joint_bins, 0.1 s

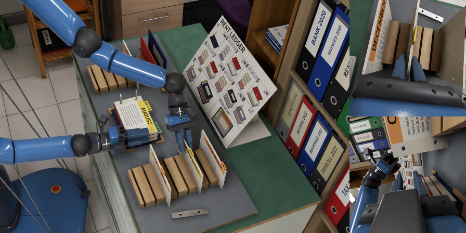R joints -22 -13 87 31 19 60, 526 -75 98, 98 21 0, 0 0 -100, 28. L joints -22 41 45 28 -63 124, 662 -117 90, 20 -54 -82, -94 -35 0, 19. Torso joints 803. Base. Camera 552 -1041 1309, 5 66 -75, 100 -2 5

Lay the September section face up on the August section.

128 128 128 128 128 128 76 128 128 128 128 128 128 0 128 128 128 128
